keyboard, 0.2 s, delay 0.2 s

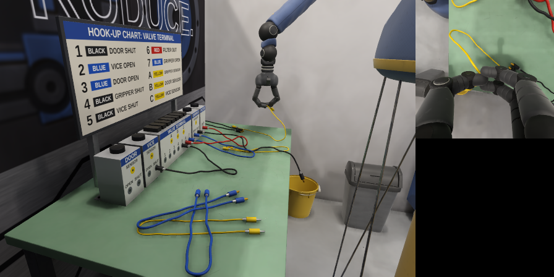R 291 287 1284, 0 100 0, -98 0 18, 0, tips 0 -5 156, 15 1 158, -15 1 158. Base. Camera 1287, 0 33 94, 100 0 0

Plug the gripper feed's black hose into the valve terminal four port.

> a4 f32 w7
